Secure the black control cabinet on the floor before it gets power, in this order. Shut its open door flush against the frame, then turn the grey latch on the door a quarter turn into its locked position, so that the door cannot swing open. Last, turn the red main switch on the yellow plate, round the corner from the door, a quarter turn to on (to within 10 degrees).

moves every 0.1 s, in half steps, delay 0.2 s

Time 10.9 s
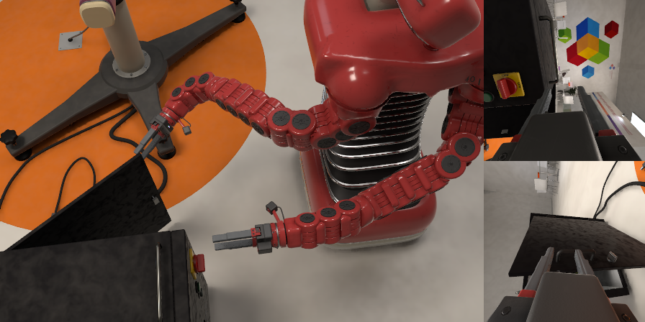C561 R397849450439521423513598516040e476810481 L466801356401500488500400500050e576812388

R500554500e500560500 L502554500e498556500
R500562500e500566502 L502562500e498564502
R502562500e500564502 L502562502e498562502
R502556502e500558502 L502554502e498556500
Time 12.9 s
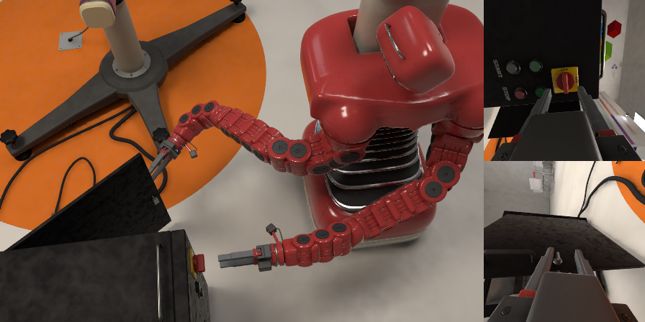C561 R397889450439521423513598516040e476850481 L466841356401500488500400500050e576852388

hold
hold
R496494465500498502500
R494490432500494502500
R498488410500488502500
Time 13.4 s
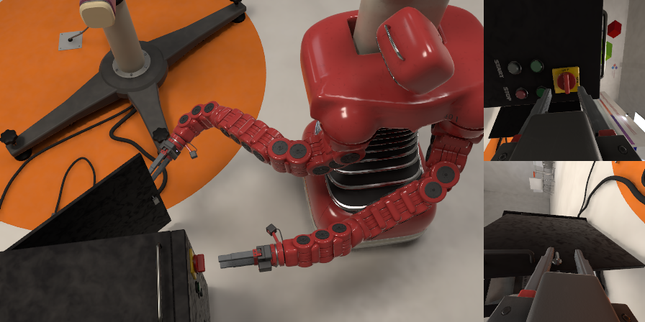C561 R397889450439521423513598516040e476850480 L466841356401500488500400500050e576853388

R508492414500484500500
R524494423498482500500
R537496430496480501500
R552496428493478503500
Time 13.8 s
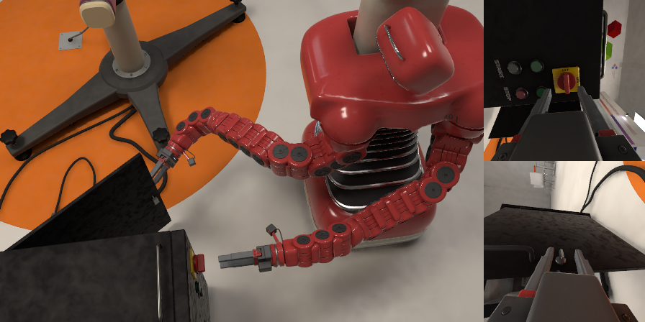C561 R397888438444521420512598517040e473848473 L466841356401500488500400500050e576853388

R562498420491474504500
R568498407491472506500e497496471
R569498399489470506500e488488475
R569496391489468506500e480484476
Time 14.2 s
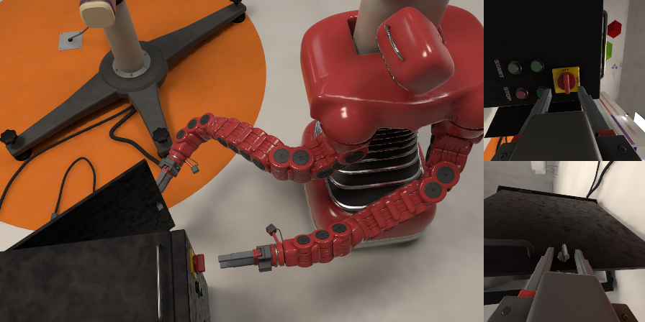C561 R404888426453517413508598515040e474848468 L466841356401500488500400500050e576853388

R568496384487468504500e477494469
R562494383487468504500e477500459
R558496383489470504500
R549496387489470502500
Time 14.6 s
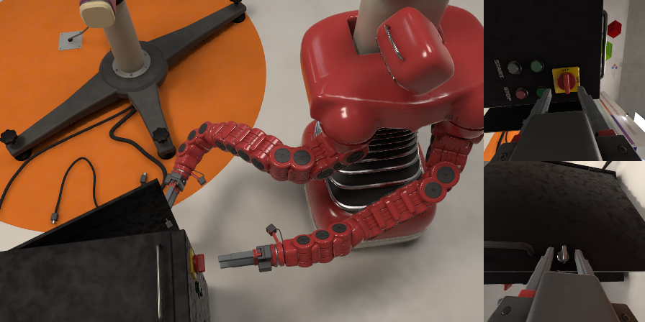C561 R416888406469510406503600509040e471846463 L466841356401500488500400500050e576853388

R544498396489474502500
R535498407490476500500
R527498418492480501500
R521496431494482501500
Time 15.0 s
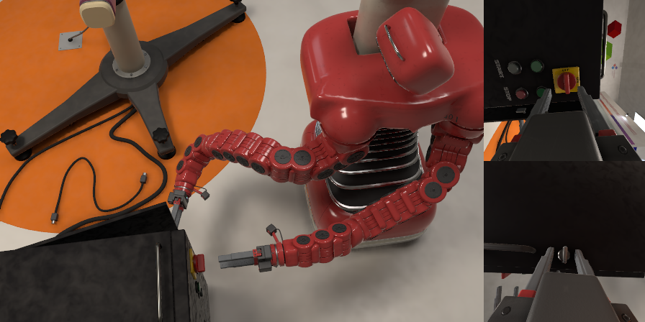C561 R422888390483504402501600504040e468849454 L466841356401500488500400500050e576853388

R515494442494486501500
R511496451496490501500
R508498459496494501500
R507498465
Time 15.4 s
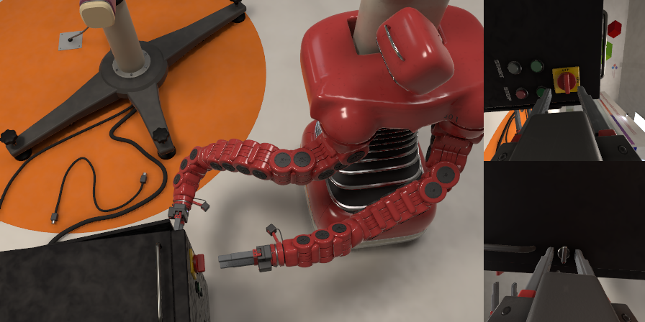C561 R425888379491501400500600501040e465852448 L466841356401500488500400500050e576853388

R505498470
R504496476
R504496480
R505496487
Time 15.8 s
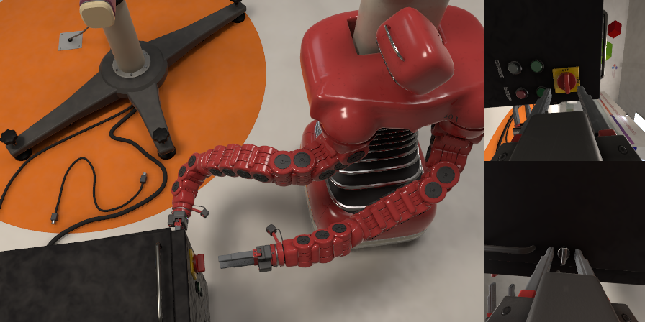C561 R426888375493500400500600500040e465852445 L466841356401500488500400500050e576853388

hold
hold
hold
hold
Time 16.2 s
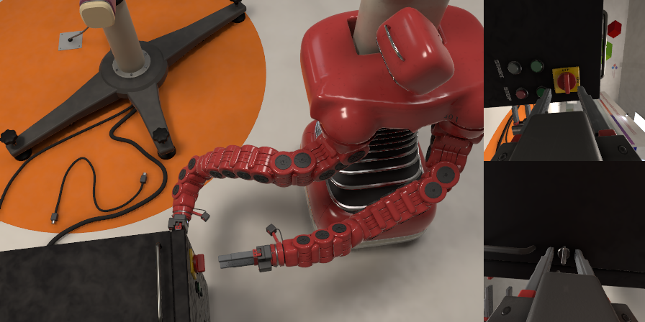C561 R426888372492500400500600500040e465852443 L466841356401500488500400500050e576853388

hold
R500498500
R501498496
R501498492
R502496488
R503496486
R503496486
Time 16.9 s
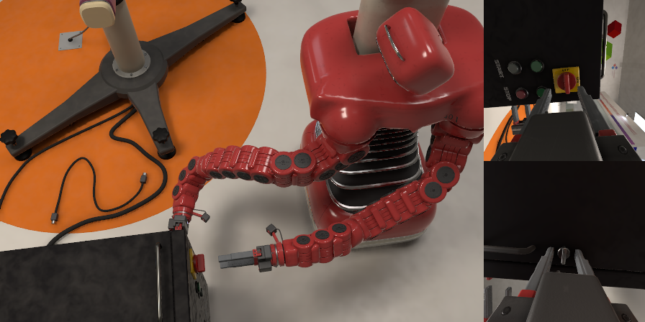C561 R426888371493500400500600500040e465852443 L466841356401500488500400500050e576853388

R503496484
R500496502
R500496502
hold
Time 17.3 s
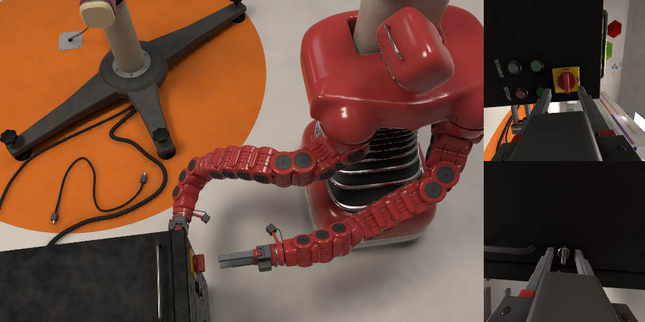C561 R426888371492500400500600500040e465851443 L466841356401500488500400500050e576853388

L502496502
R500496500
hold
R502496502500500500500 L500498502
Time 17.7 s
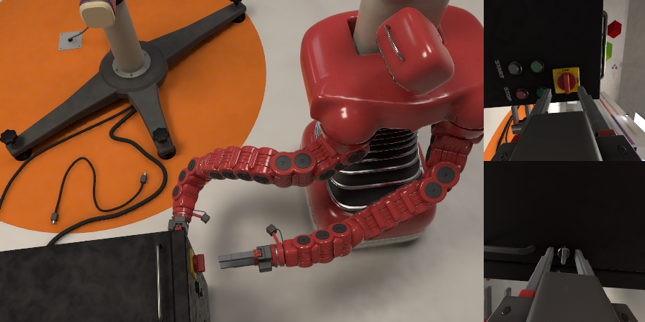C561 R426888371493500400500600500040e465852442 L466841356401500488500400500050e577853388

R500496512
R499498518
R499498518 L502496500
hold
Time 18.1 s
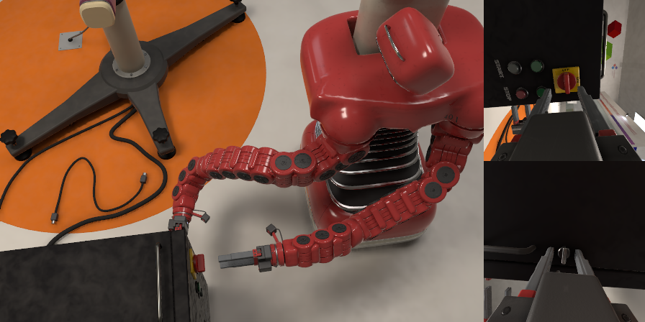C561 R426888372493500400500600500040e465852443 L466841356401500488500400500050e576853388

hold
hold
hold
R500496500500500500460
hold
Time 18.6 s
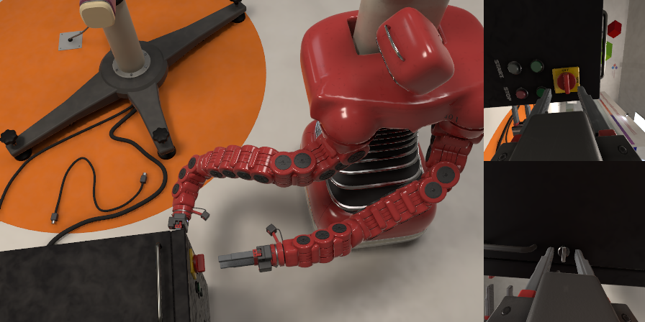C561 R426888374493500400500600500040e465852444 L466841356401500488500400500050e576853388

hold
hold
hold
hold
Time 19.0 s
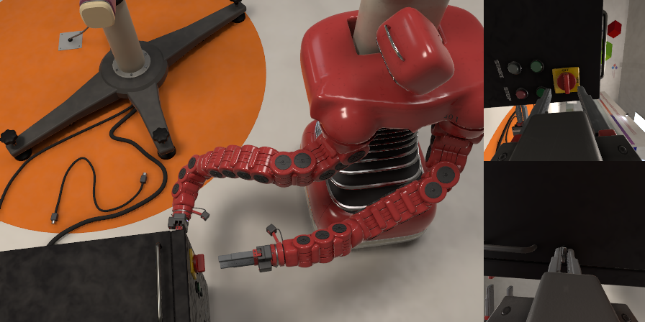C561 R426888374493500400500600500008e465852444 L466841356401500488500400500050e576853388

R502498500500500490500
R502498500497500463500
R502498502495500430500
R500498502493500397500 L500498502
R500498502489500374500
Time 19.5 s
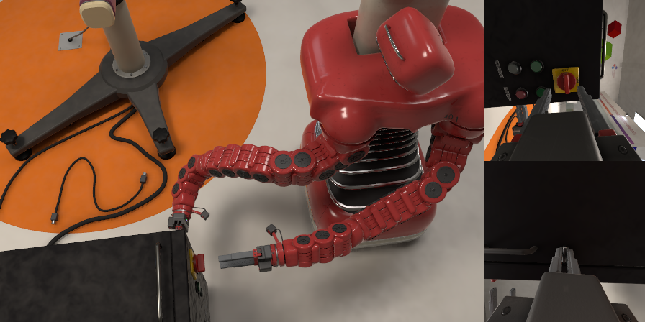C561 R426888374493501400520598500008e464850445 L466841356401500488500400500050e576853388

R500498502487500361500
R500498502486502357500
R500498502486502357500
R500498502488502366500
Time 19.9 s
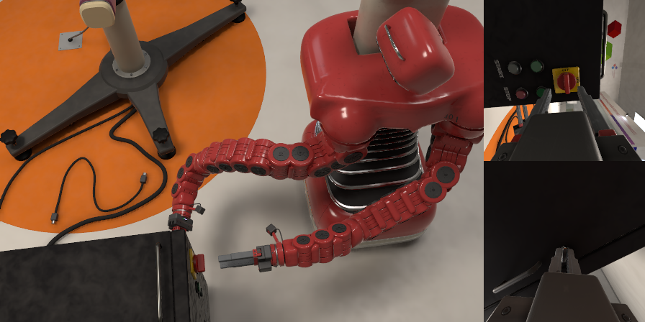C561 R426888373493501400573568496009e462849447 L466841356401500488500400500050e576853388

R500496502488502386500
R500496502491504415500
R500496500493504448500
hold
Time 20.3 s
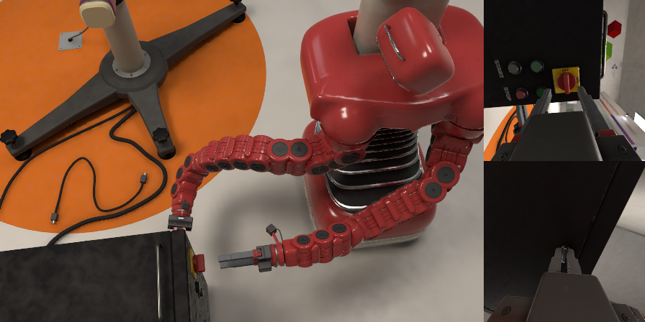C561 R426888373495501400599511495010e461849448 L466841356401500488500400500050e576853388

hold
hold
hold
R500496502
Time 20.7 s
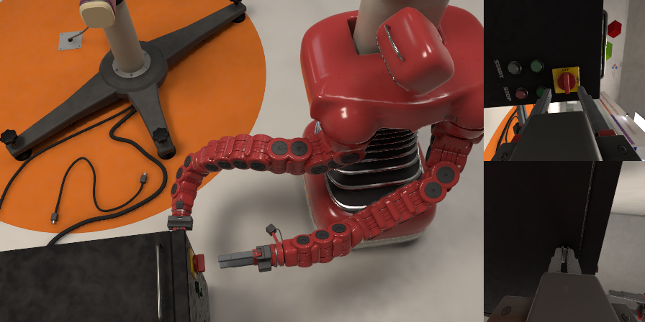C561 R426888373495501400600500495010e461849449 L466841356401500488500400500050e576853388

hold
R500496502496504499532 L498494502500498500484
L489490502500496500500
R499496508 L477486502500494500500
R498496520 L463490501500494500500
R497496540 L454490498500492500500
R494498568 L450492495500492500500
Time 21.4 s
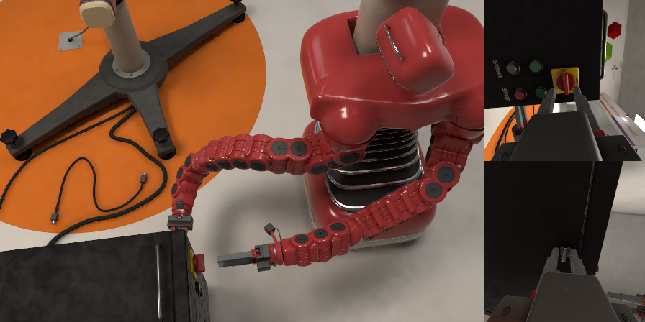C561 R426888374493500400600500493035e461849449 L464840356401500487500400500034e574850388

R490498588e510516567 L452494495500492500500
R487498601e513524574 L458496496500492500500
R487496601e516528570 L468494496
R492496586 L476490498
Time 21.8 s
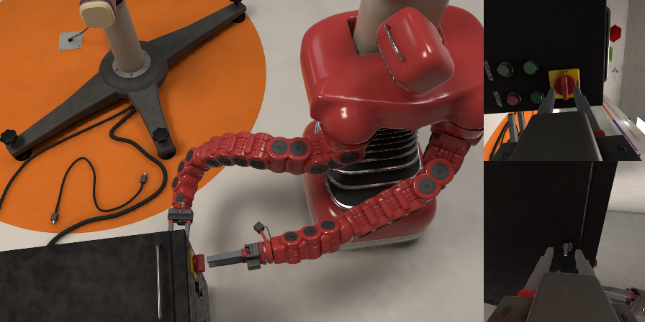C561 R425888384493500400600499493042e462851458 L456840356401500484500400500034e567847388

R496496566
R497498540 L492494501
hold
hold
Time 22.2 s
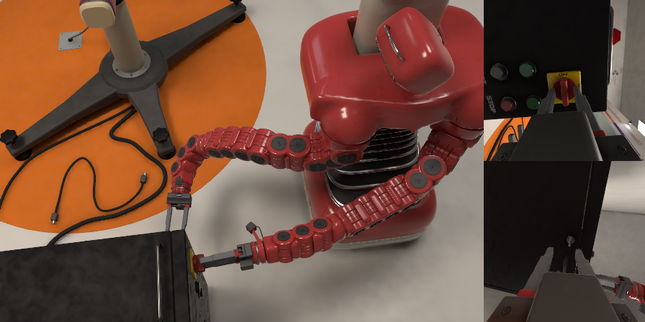C561 R424888397493500400600499493042e465854465 L452840355402500481500400500034e564846389

hold
hold
R502496500
L502496502
L502496502500498500466
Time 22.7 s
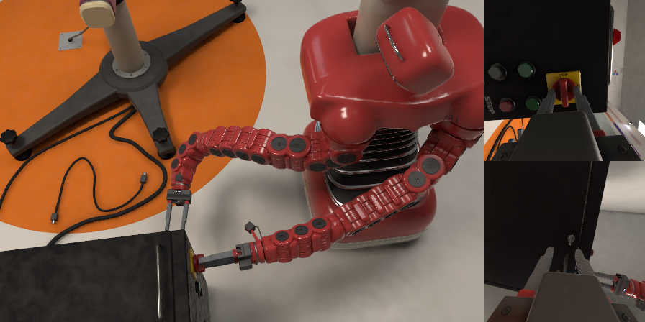C561 R423888398493500400600499493042e465855466 L452840355402500481500400500034e564846389

hold
hold
hold
hold
hold
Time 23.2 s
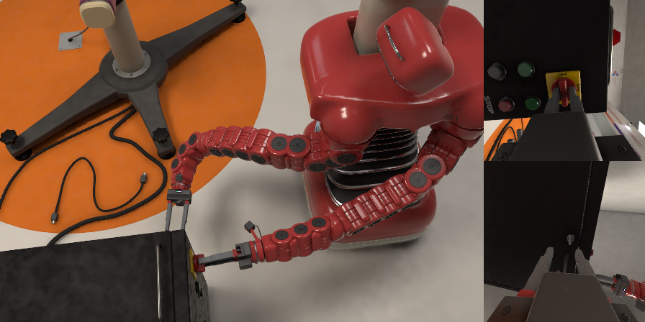C561 R424888398493500400600499493042e465855466 L452840355402500480500400500012e564846390

L502496500488500498500
L502498500463500493500
L502498500430500485500
L500498500398500479500
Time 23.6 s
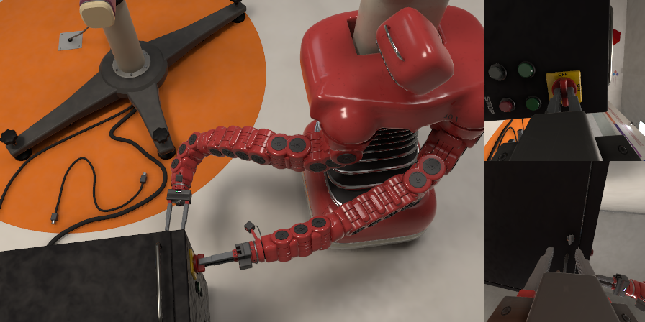C561 R423888398493500400600499493042e465855466 L452840355402499481499400509012e564847390

L500498500377500473500
R502494500 L500496500365498469500
L502496500359498468500
L500496500359498468500
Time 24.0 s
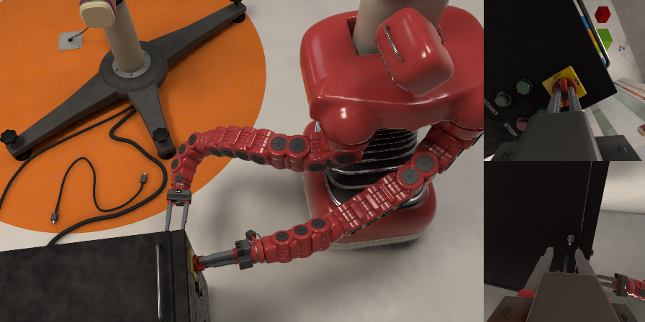C561 R424888398493500400600499493042e465855466 L452840355402498481491419558012e563850391

L500496500369498470500
L500496500389498473500
R502496500 L500496500417498479500
L500496500448498486500
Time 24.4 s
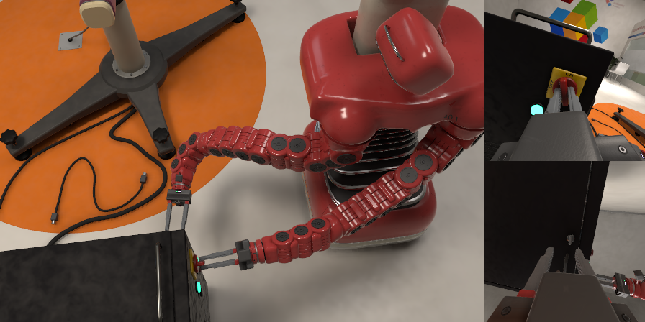C561 R423888398493500400600499493042e465855466 L452840355402498482482477596013e563850391

hold
hold
hold
hold
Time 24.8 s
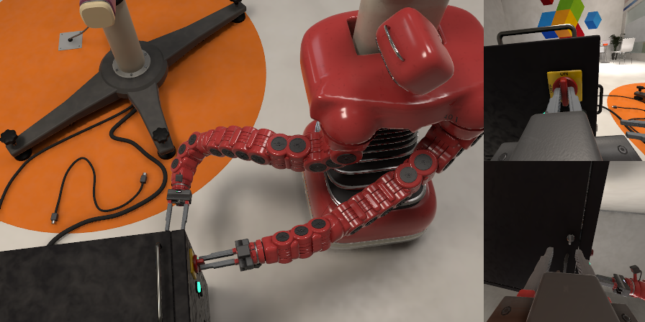C561 R424888398493500400600499493042e465855466 L452840355402499482482500598013e563850391

hold
L502496500498498498537
L506496501
L518496503
L532498504500500498500
